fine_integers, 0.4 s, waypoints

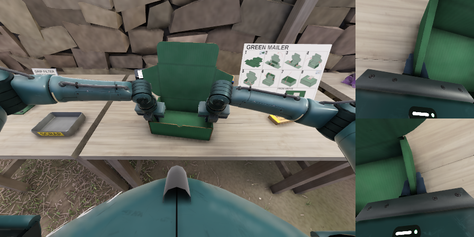R 487 -146 812, 37 -8 -93, -14 -99 3, 9. L 502 100 803, 35 -6 -93, -15 -99 0, 9. Base. Head 0 46. Camera 110 0 1206, 70 0 -72, -1 -100 0
48705,-14644,81173,30260,-1994,5848,942,50230,9960,80293,30510,-2326,5620,893,0,0,0,-59,7991

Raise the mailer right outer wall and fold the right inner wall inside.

48687,-15078,78648,29985,-1946,5739,896,50310,10069,80372,30486,-2282,5841,60,2,-4,-1,-77,7989
